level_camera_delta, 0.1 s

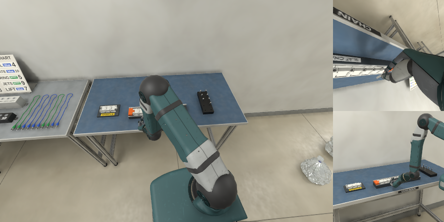R -160 774 542, -16 9 98, -65 74 -17, 0, tips 15 37 125, 16 57 126, 7 45 65. Base. Camera 1713, 0 79 61, 100 0 0

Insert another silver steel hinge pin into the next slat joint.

R500514502503501504501t501508498i501492497m500500500
